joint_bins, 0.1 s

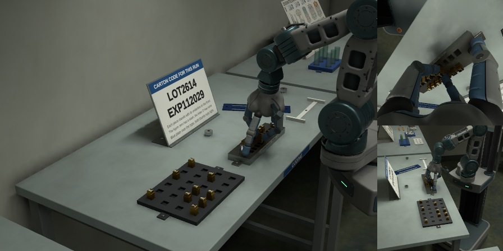R joints -36 79 -15 141 9 43 -10, 359 -111 954, 5 -20 -98, 77 -62 16, 9, tips 0 -14 156, 98 0 156, 0 14 157, -98 0 156. Torso joints 578. Base. Camera 706 1186 1604, -9 -90 -42, -99 11 -3

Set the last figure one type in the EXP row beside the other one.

127 128 128 131 128 123 128 0 128 128 128 128 128 128 128 128 128 128 128 128 128 128 128 128
